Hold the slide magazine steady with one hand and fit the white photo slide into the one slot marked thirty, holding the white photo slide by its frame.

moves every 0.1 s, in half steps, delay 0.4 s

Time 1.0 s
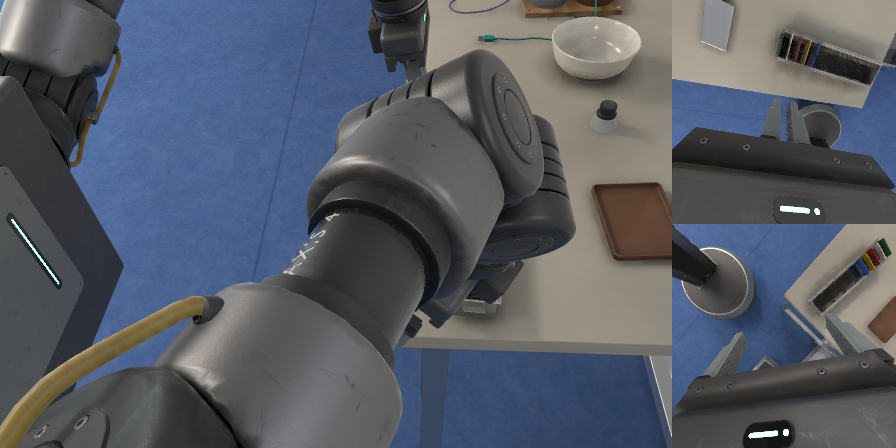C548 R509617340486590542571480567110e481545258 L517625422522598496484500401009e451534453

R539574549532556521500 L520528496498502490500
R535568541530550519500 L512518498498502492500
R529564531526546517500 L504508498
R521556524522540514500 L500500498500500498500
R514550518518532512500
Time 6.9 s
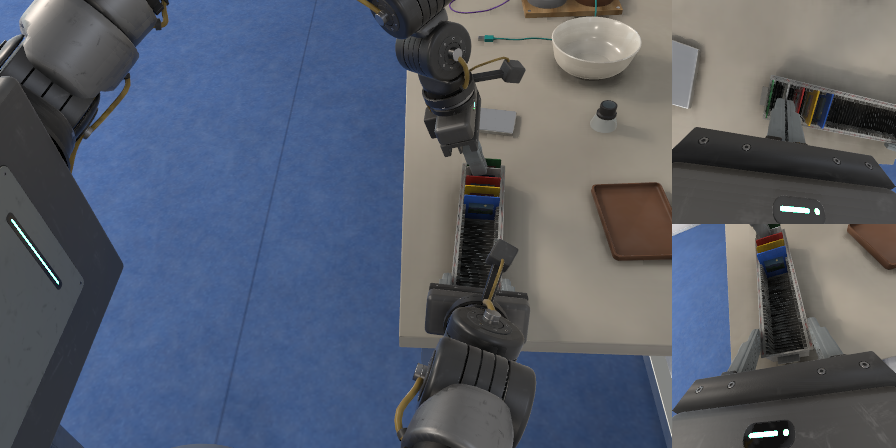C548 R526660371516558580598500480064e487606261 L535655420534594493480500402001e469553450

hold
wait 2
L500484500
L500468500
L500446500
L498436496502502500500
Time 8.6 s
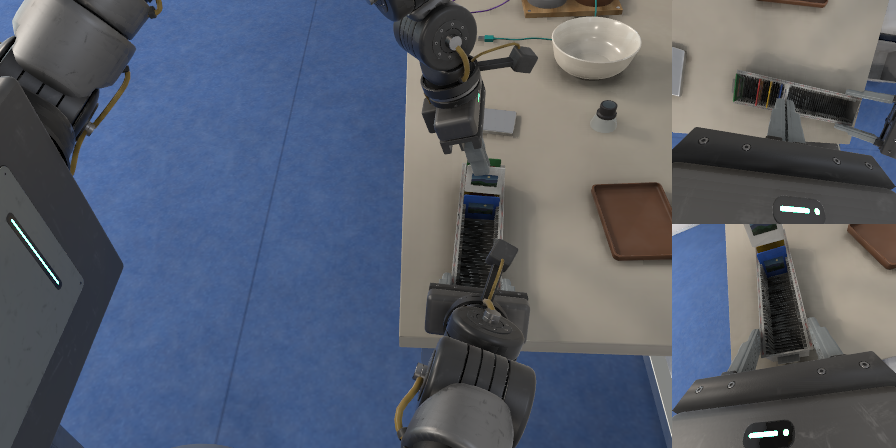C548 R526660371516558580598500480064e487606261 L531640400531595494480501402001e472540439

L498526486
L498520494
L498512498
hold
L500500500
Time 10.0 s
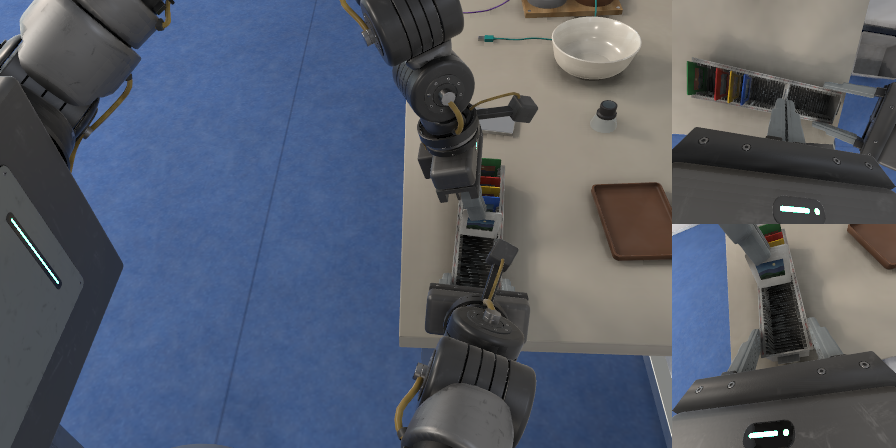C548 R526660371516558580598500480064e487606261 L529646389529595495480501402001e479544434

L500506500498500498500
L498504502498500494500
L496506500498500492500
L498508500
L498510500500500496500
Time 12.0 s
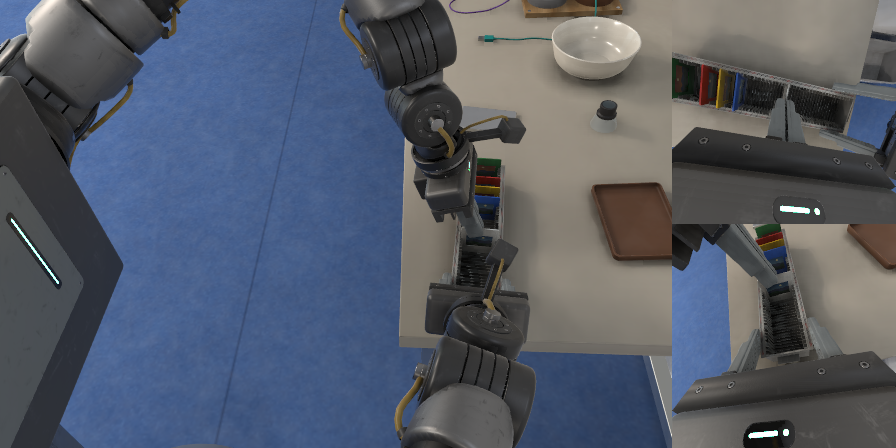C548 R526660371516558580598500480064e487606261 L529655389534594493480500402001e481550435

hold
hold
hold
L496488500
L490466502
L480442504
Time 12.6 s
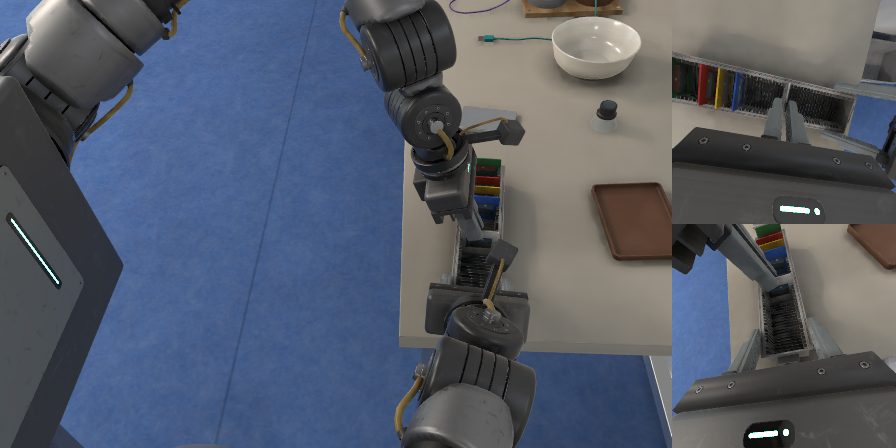C548 R526660371516558580598500480064e487606261 L529655389534594493480500402011e481550435

L476422505
R498500500502500500514 L472414505500500500522
L476416505
R498492490500500500536 L478428504
R495478474 L484440504
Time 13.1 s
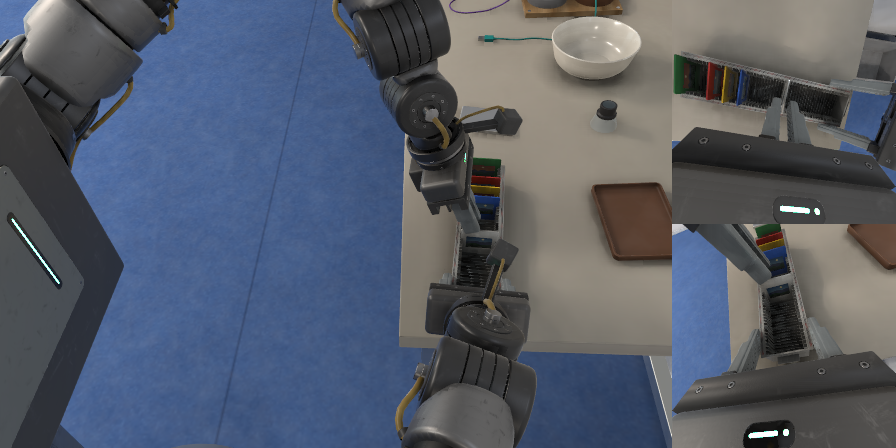C548 R526660371516558580598500480064e487606261 L526648390534594493480500402011e476544438

R493458458 L488458502
R489444452 L494478500
R493434456
R495434470
R496440480
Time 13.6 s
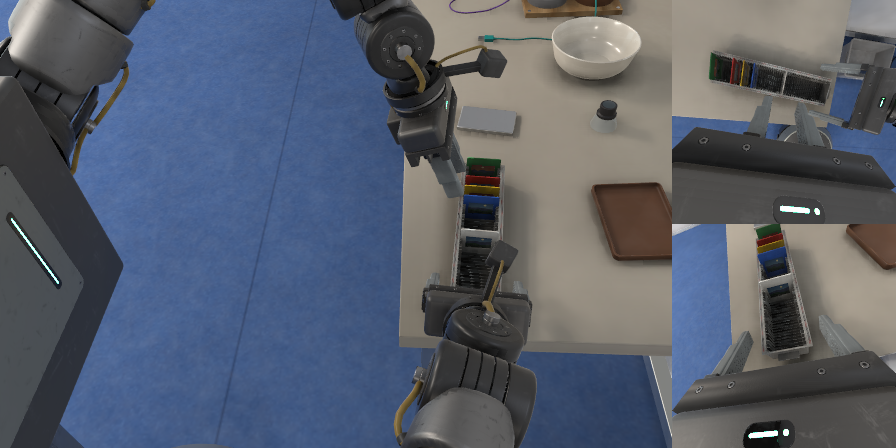C548 R525657368516558580598500480100e488604255 L521630391534594492480500402033e466534440

R496450488
R498466492
hold
R500494500
R500500500
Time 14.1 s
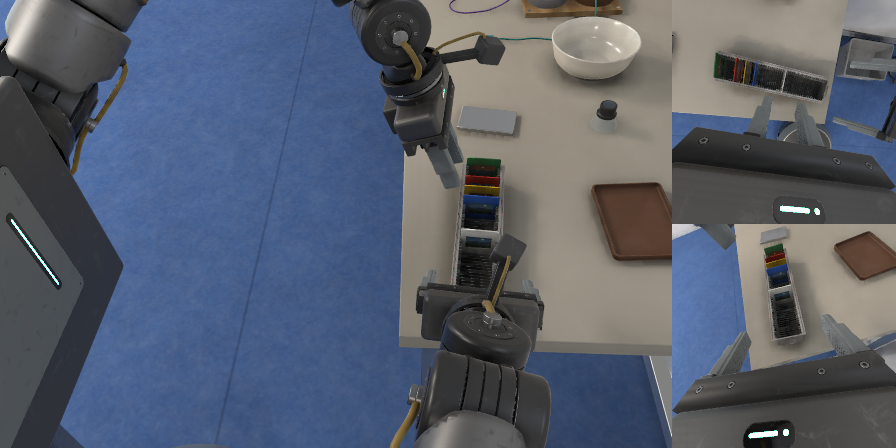C548 R524642360516558580598500480100e489595246 L520628391534594493480500402033e466533440

hold
hold
hold
hold
hold
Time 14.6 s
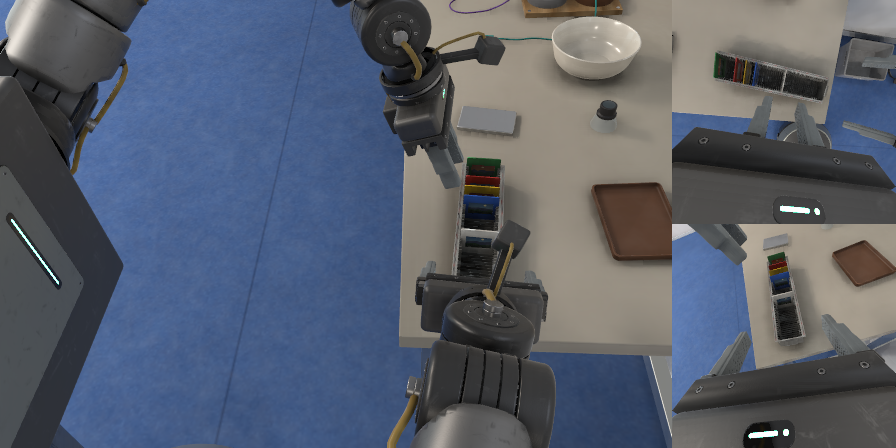C548 R524639359516558580598500480100e489593246 L520628391534594493480500402033e466533440

hold
hold
hold
hold
hold
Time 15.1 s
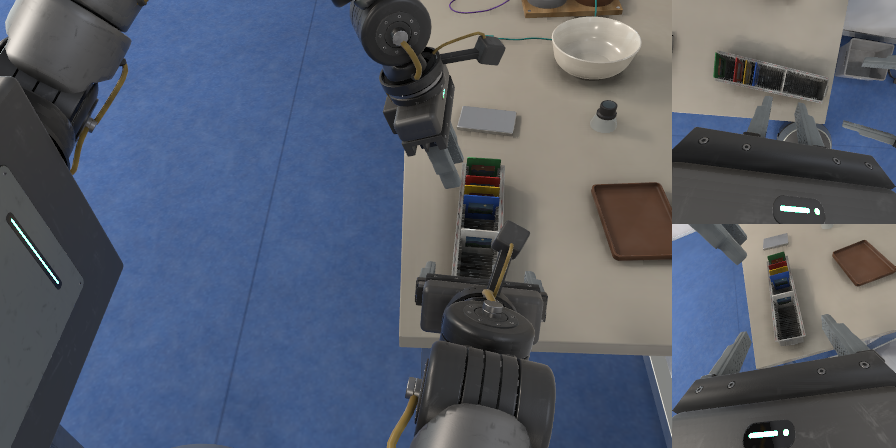C548 R524639359516558580598500480100e489593246 L520628391534594493480500402033e466533440

done
